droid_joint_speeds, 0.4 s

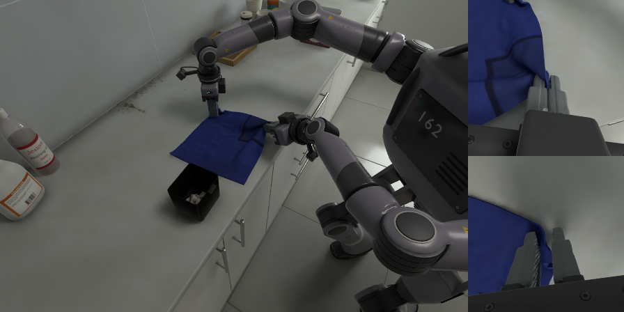R joints 108 46 -123 57 -69 81 20, 547 -441 25, -1 -1 -100, -23 -97 1, 19. L joints 83 -16 -97 78 -137 35 -128, 398 -298 40, 33 -78 -52, -92 -40 2, 5. Torso joints 240. Camera 617 265 599, -12 -64 -76, -97 22 -4

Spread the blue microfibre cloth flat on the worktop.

[0.00, 0.00, 0.00, 0.00, 0.00, 0.00, 0.00, 0.73, 0.00, 0.00, 0.00, 0.00, 0.00, 0.00, 0.00, 0.65, 0.000]
